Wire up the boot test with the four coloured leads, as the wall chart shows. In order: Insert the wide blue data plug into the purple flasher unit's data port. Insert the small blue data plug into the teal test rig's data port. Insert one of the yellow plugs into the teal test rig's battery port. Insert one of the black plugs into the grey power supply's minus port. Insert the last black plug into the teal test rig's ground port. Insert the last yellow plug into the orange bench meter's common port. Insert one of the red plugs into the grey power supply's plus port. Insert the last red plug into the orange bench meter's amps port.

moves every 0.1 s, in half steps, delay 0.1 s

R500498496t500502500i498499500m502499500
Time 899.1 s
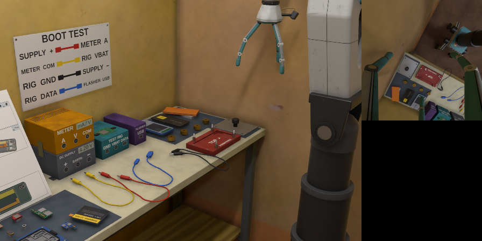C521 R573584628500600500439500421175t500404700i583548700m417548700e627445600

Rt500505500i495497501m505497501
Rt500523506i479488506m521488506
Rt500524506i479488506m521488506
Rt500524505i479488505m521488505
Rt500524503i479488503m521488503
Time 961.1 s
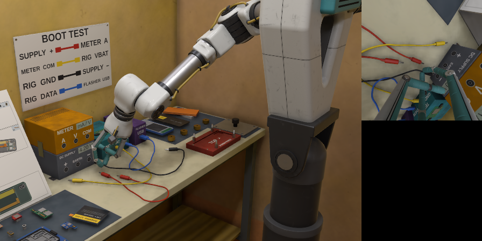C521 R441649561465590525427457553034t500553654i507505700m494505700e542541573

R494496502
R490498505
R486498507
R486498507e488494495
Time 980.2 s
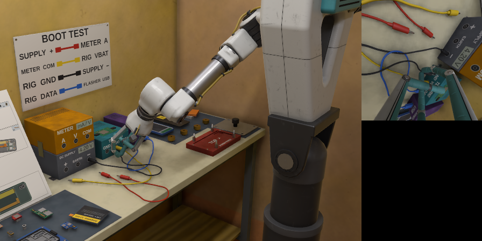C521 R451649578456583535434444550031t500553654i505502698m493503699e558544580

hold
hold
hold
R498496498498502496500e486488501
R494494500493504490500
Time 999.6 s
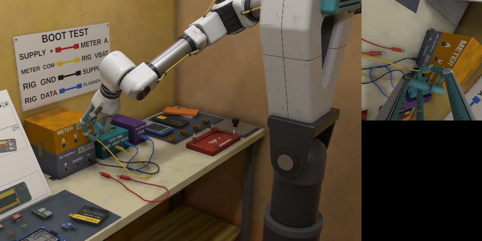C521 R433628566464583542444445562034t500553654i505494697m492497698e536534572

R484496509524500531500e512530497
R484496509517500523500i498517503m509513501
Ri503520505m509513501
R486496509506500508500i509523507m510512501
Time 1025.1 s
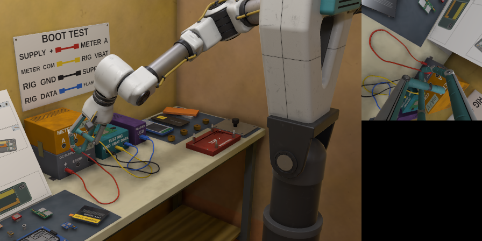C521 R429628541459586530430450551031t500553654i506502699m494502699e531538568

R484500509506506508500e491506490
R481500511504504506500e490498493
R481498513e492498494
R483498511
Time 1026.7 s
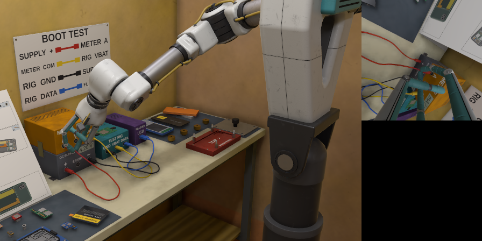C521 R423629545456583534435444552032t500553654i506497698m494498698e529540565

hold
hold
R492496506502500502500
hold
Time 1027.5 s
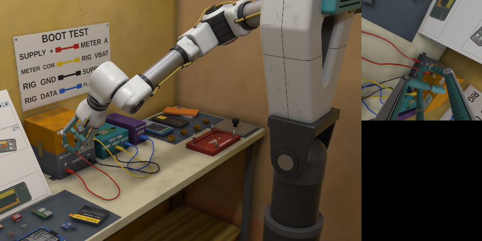C521 R422629545454581536436442551033t500553654i506495697m494496698e529541565

R506496496
R510498491
R511498489
R513498489
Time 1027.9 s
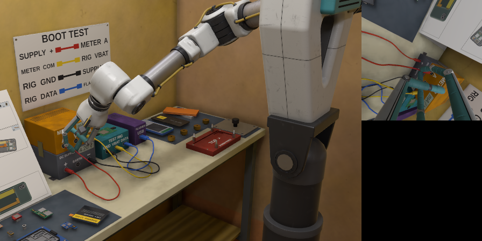C521 R423629545454581537437441550031t500553654i506499698m494500699e529541565

hold
R506498494
hold
hold
hold
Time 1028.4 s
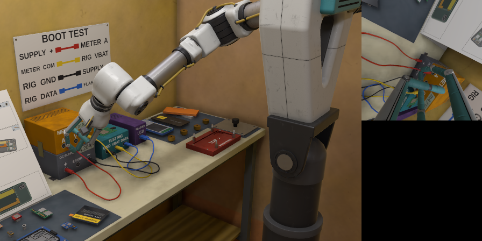C521 R424629544454581537437441550031t500553654i506500699m494500699e530542566

hold
R498496498496502494500e494488500
R496494500493502490500
R492490504489504485500
R488490507487504483500
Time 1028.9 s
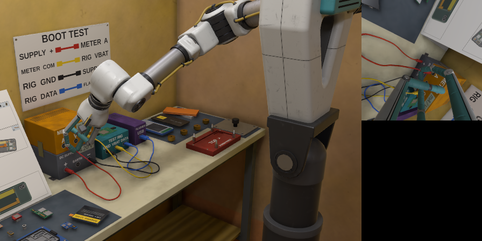C521 R424628544457583535435445552031t500553654i506500699m494500699e529540565

R488492507489502485500
R488494505
R492496502
R494496502
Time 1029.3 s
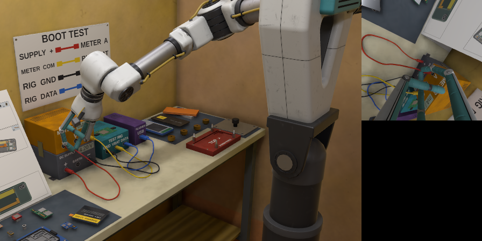C521 R423628545464588530432453556031t500553654i506500699m494500699e526537564

hold
hold
hold
R496498500
R494498502
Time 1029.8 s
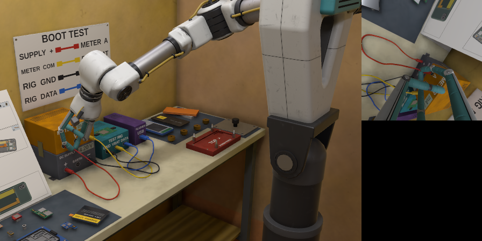C521 R422628546464588530432453556031t500553654i506500699m494500699e526537564

R490498505502500504500
R488498507504500508500
R488498509511500513500e502506500
R486498509515500519500
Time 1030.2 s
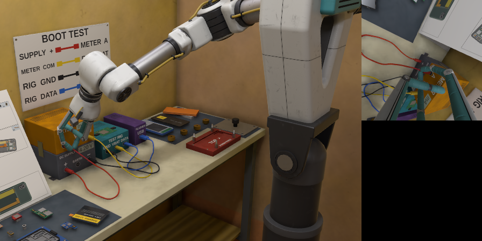C521 R421628546462587531433451556031t500553654i506498698m494498698e526538564

R487498511519500525500i496505500m504505499
R485498511519500527500i493511500m507511499
R487496511517500523500i493514500m508513499
R486494509513500517500i495515501
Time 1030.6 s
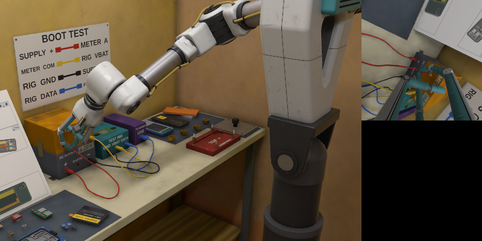C521 R419628547452578539440438550034t500553654i505495697m492495697e527541564

Ri496516502m510512501
Ri498517504
R488492509
R492496506
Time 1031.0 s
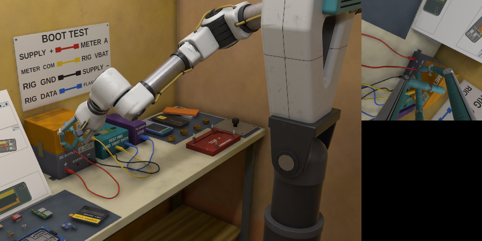C521 R419628547448575542442434548034t500553654i505494697m492494697e528543564

R496498504
R498500502
R500500500
R502500498e500498502
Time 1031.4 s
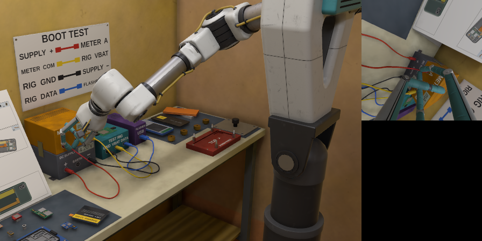C521 R420628547448574542443433548032t500553654i506498698m493498699e529544564

hold
hold
Ri494501498m507501497
Ri491501496m510501495
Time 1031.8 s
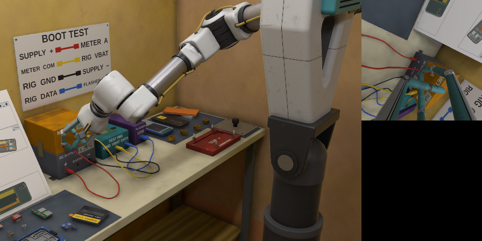C521 R421629546448574542443433548032t500553654i506502699m493502700e529544564

Ri488501495m512502495
Ri486503494m515503494
Ri501507497m499507497
Ri505509498m495510498
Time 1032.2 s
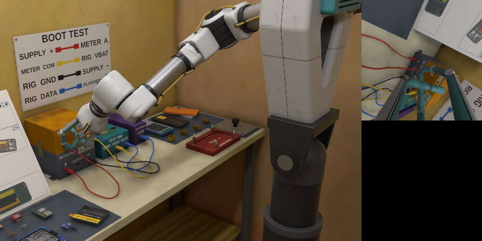C521 R420628547448574542443433548031t500553654i506500697m494501697e529543564

Ri509509500m492510500
Ri514506504m487507504
Ri505499504m496499504
Ri499497503m501496503
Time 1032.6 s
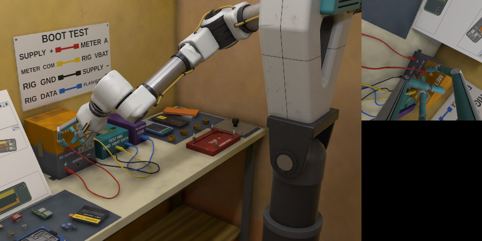C521 R420628547448574543444432547048t500553654i516510697m485511697e529543564

Ri495497501
Rm503497500
Rm502499500
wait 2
R504490496
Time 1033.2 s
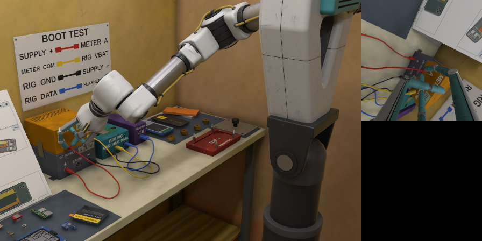C521 R420628547448574543443432547041t500553654i512507699m489507699e529543564

R510480491
R523462487
R539452484
R563448483498500496500e534472536
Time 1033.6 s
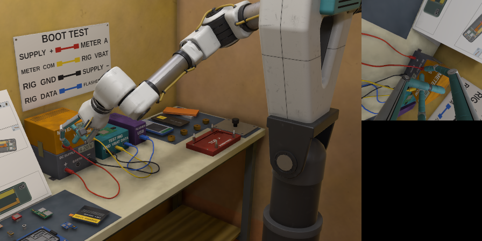C521 R422625546447574543444432547041t500553654i512507699m489507699e530542565

R581454484498498494500e544468544
R595460487496496492500e555470547
R600468489496496492500e560478545
R594470491496496492500e560480541
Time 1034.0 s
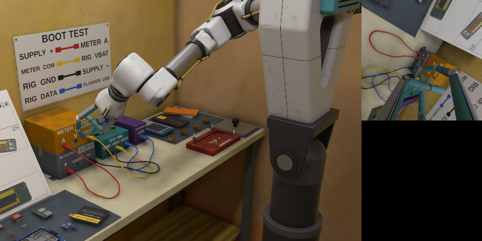C521 R436617544449576540441435548041t500553654i512507699m489507699e537538572

R582474492496496492500e554478535
R562480493496496492500
R542486494
hold
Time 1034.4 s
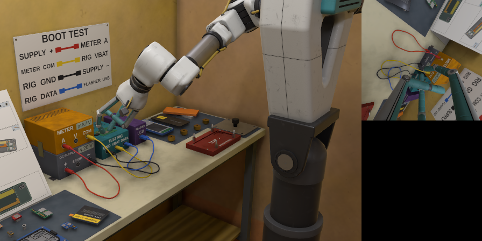C521 R450614543451579537437439548041t500553654i512507699m489507699e546534578

R508496496
hold
hold
hold
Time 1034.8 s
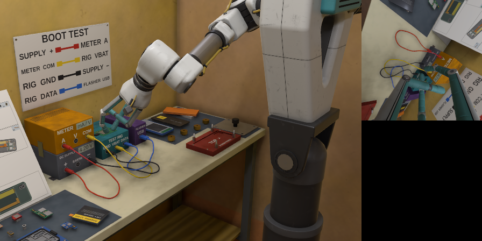C521 R451613542452580536436439548041t500553654i512507699m489507699e548534579

hold
hold
hold
hold
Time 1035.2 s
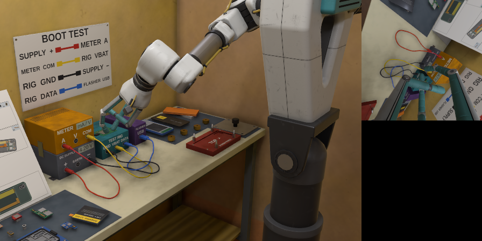C521 R451613542452580536436439548041t500553654i512507699m489507699e548534579

hold
hold
hold
hold
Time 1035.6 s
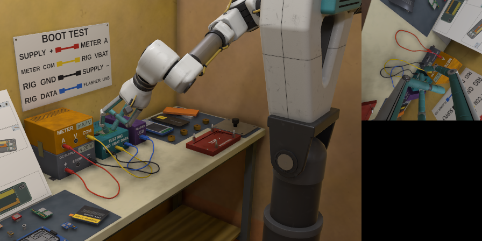C521 R451613542452580536436439548041t500553654i512507699m489507699e548534579

done
